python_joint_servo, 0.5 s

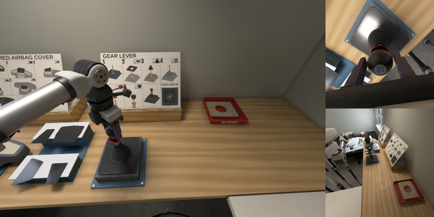R joints -103 110 74 119 64 93 9, 548 241 201, 0 -1 -100, -47 -88 1, 56. Torso joints 614. Base. Camera 254 13 576, 76 12 -63, 15 -99 0
arm.servo_j([-1.790, 1.920, 1.291, 2.070, 1.123, 1.631, 0.150])
arm.gripper.move(0.056)
torso.move(0.614)
base.move(0.000, 0.000, 0.000)

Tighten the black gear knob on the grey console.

arm.servo_j([-1.789, 1.938, 1.303, 2.065, 1.111, 1.620, -0.909])
